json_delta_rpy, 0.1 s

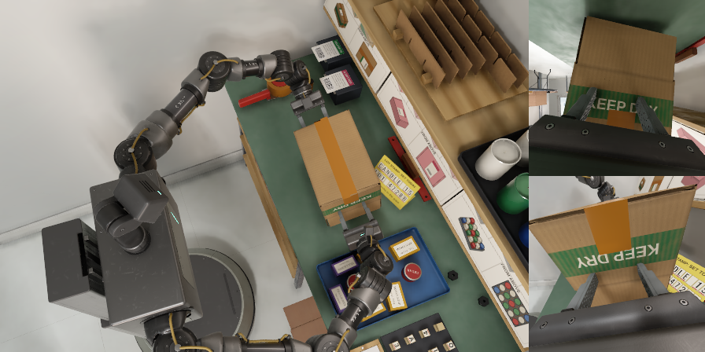R 662 15 163, 6 96 -28, 96 2 26, 70. L 656 332 166, 14 -89 -44, 96 2 26, 70. Base. Camera 285 -373 1535, 9 39 -91, 96 -29 -3

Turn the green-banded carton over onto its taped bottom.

{"right": {"position": {"x": -0.2, "y": 0.4, "z": 2.7}, "rotation": {"roll": -0.1, "pitch": -6.1, "yaw": -0.1}, "grip": 0.63}, "left": {"position": {"x": -1.3, "y": -0.2, "z": 3.1}, "rotation": {"roll": -0.6, "pitch": -5.9, "yaw": -0.1}}}
